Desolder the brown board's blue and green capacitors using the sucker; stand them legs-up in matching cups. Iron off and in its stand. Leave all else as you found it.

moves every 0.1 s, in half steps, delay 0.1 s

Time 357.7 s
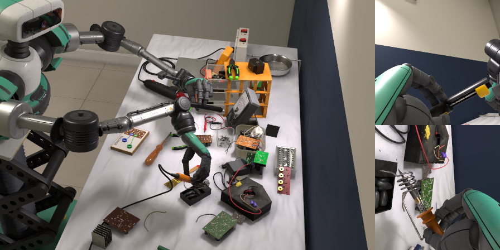C537 R515767542470566431596518477010t525540622i521568627m504563627r487556621l473558610e439715530 L522752621514534407451584523016t515471624i524441625m506439625r490458558l478459553e436735709

R505506506
R506504508
R504504509
R505504506
R505506506
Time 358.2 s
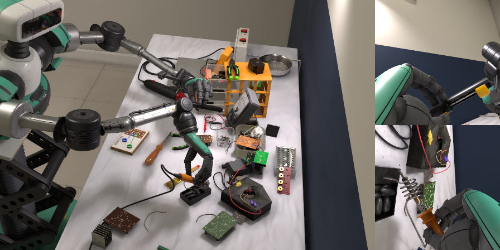C537 R516769543470566431595518477010t525540622i521568627m504563627r487556621l473558610e440716533 L522752621514534407451584523016t515471624i524441625m506439625r490458558l478459553e436735709

R506506508
R504504509r500499500
R505504506
R504504505
hold
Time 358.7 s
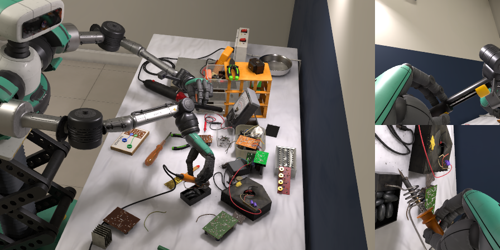C537 R518770545470566431595518477010t525540622i521568627m504563627r487556622l473558610e440717536 L522752621514534407451584523016t515471624i524441625m506439625r490458558l478459553e436735709

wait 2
R500500500
R501504502t498513494i500488497
R501504502t499505498i500496499m500499499r500499500 Lt500493499i499504499m500501500
R503500501t500499500i500501500m500501500r500501500l500501500
R504498498t500499500i500501500m500502500r500502500l500502500
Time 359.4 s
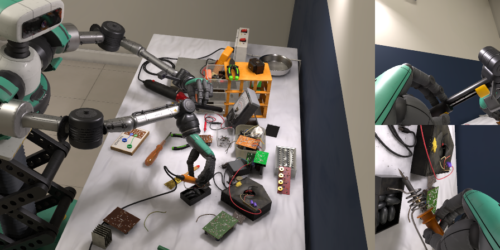C537 R518772546470566431596518477011t525540622i521568627m504563627r487556622l473558610e441718537 L522752621514534407451584523016t515471624i524441625m506439625r490458558l478459553e436735709

R504498498t500498500i500502500m500502500r500503500l500503500
R504498498t499498500i500502500m500502500r500503500l500503500
R503498501t498494500i500504499m500505499r500507500l500507500
R503500501t493488502i500502499m500505499r500509500l500508500
R504500500t492489502i500499499m500503499r500510500l500508500
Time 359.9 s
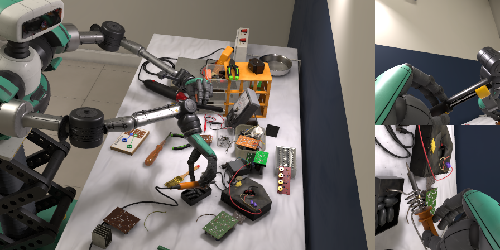C537 R520771546471566431596518477021t524534622i521573627m504568626r487562622l473564610e441718538 L522752621514534407452584523016t514471625i524441626m507439626r490458558l478459553e436735709

R504500498t493493501i500497499l500506500
R504498498t495495501
Rt496496501
Rt498498501i500499500
Rt500501500
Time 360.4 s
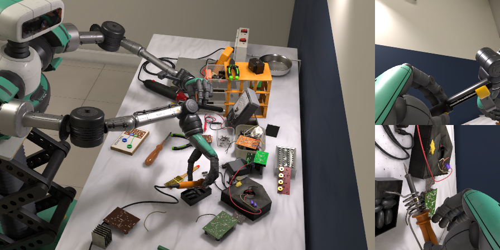C537 R521771545470566431595518477031t515524624i521570625m504570626r487570622l473571610e441719539 L522752621514534407451584523016t514471625i524441626m507439626r490458558l478459553e436735709

R499500498
hold
hold
hold
R503488512
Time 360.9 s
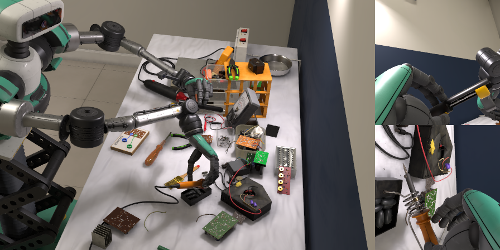C537 R521771545471566431596518477030t515524625i521569626m504570626r487570622l473572610e441719539 L522752621514534407452584523016t514471625i524441626m507439626r490458558l478459553e436735709

R508474525
R513454527
R517440521
R519424511
R521414503
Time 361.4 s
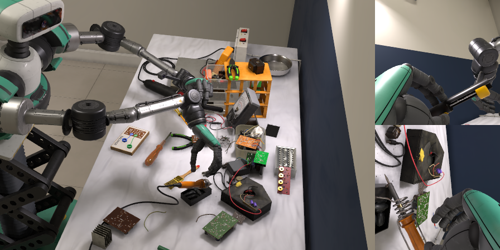C537 R523763550470566431595518477030t515524625i521569626m504570625r487570622l473572610e442716545 L522752621514534407451584523016t514471625i524441626m507439626r490458558l478459553e436735709

R523410498
R521416497
R511446499
hold
Lt502493498m499502499
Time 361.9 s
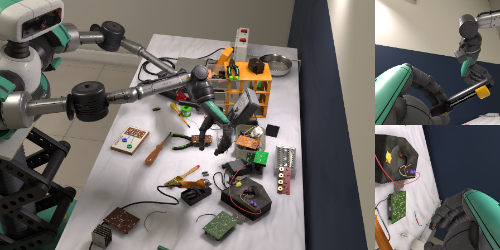C537 R528743550470566431595518477030t515524625i521569626m504570625r487570622l473572610e441708557 L522752621514534407452584523016t514471625i524441626m507439626r490458558l478459553e436735709

R501500497
hold
hold
hold
Rt515506500i501510501m500504501r500501500
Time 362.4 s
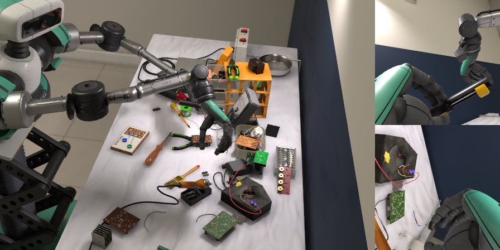C537 R528743550471566431596518477030t515524625i521569626m504570625r487570622l473572610e441708557 L522752621514534407452584523016t515471624i524441626m506439625r490458558l478459553e436735709

Rt539524492i503535497m500526504r500512502l498504500
Rt550543477i505561482m500558495r498539499l495515498
Rt536557462i505558474m500571479r497555489l490537488
Rt502559455i503536476m501550477r496558474l490542480
Rt486540470i501514487m501526481l493532480
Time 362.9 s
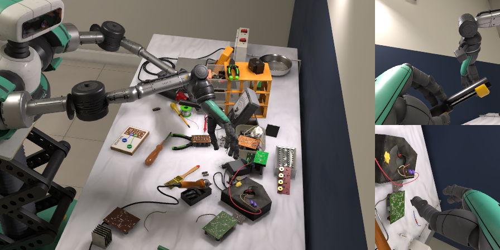C537 R528743550471566431596518477046t571575596i526634607m504637616r485618618l465599604e441708557 L522752621514534407452584523016t515471624i524441626m506439625r490458558l478459553e436735709

Rt490517486i500502498m500505496r499510492l498510493
Rt496501500i497493507m500492507r500499501l500502498
Rt498485510i491463525m499453521r501477515l500493506
Rt490471514i490431527m500411502r504428512l505458514 Lt500493498
Rt479460508i495423516m502410463r507406477l513427494
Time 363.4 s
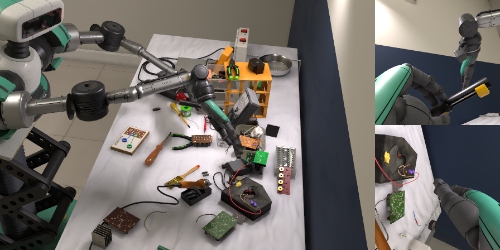C537 R528743550471566431596518477010t556594583i520619617m504619624r483626612l461614594e441708557 L522752621514534407451584523016t515471624i524441626m506439625r490458558l478459553e436735709

Rt469459497i500444501m503445453r506430450l515433468
Rt476469494i501474496r503473454l504464458
Rt487483494i500492498r501497480l504492473
Rt494493497i500495499m500499494r500500494l503500490
R500498496502500499500t497497498m500500495l502500496 L499500498502500499500
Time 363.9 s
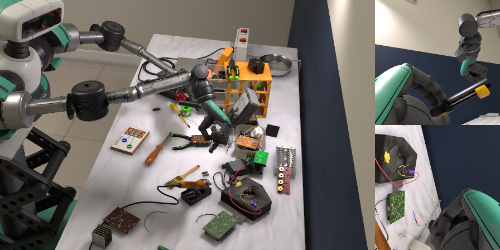C537 R528743550471566431596518477000t524547582i517551625m506544579r490540568l476539562e441708557 L522752621514534407452584523016t515471624i524441626m506439625r490458558l478459553e436735709

R500490471504500489500 L497502499510506497500
R498480441507502477500i500499500 L496502500517512494500
R496476418510502471500 L496502500525516492500
R495474407513502467500 L496506500530518492500
R496472404511504463500 L496506502530518492500
